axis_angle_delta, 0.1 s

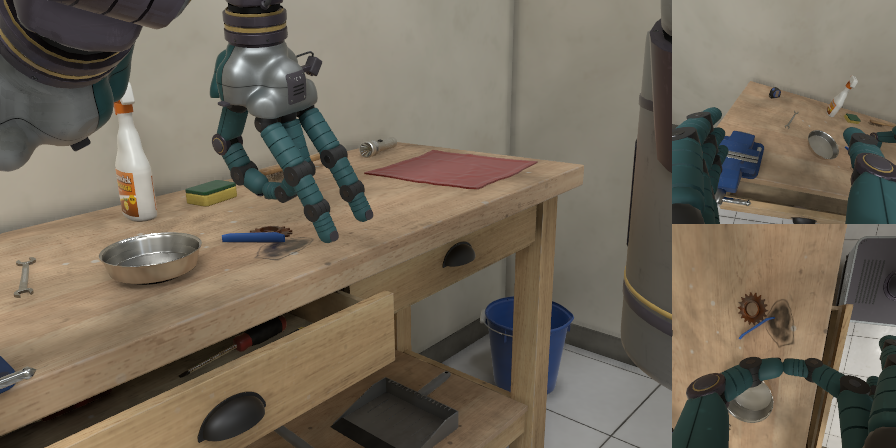R 601 330 108, 19 -12 -98, -98 -11 -18, 0, tips 0 -15 208, 37 156 213, 0 9 211, -37 154 214. L 497 718 271, 93 -3 -37, 8 -96 27, 202, tips 0 120 232, 37 -117 234, 0 -117 234, -37 -117 234. Camera -156 893 350, 70 -65 -30, -69 -72 -5

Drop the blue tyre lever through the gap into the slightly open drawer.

right position: 0.2 0.0 0.0; rotation: -0.21 0.03 0.98 1.5; thumb: 0.0 0.0 -0.1; index: 0.0 -0.4 0.3; middle: 0.0 -0.1 -0.1; ring: 0.0 -0.3 0.3
left position: 0.0 0.0 0.0; index: 0.0 0.0 0.0; middle: 0.0 0.0 0.0; ring: 0.0 0.0 0.0
